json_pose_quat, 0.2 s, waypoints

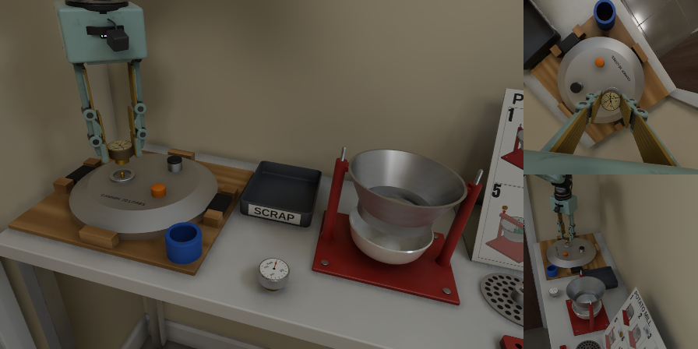R 827 -544 106, 0 0 -100, 70 71 0, 45. Camera 421 -17 425, 20 -84 -51, -96 -27 6
{"arm": {"position": [0.827, -0.544, 0.106], "rotation": [0.001, 0.381, 0.925, -0.002], "gripper": 0.045}}

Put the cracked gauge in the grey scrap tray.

{"arm": {"position": [0.797, -0.555, 0.124], "rotation": [0.001, 0.393, 0.920, -0.002], "gripper": 0.035}}
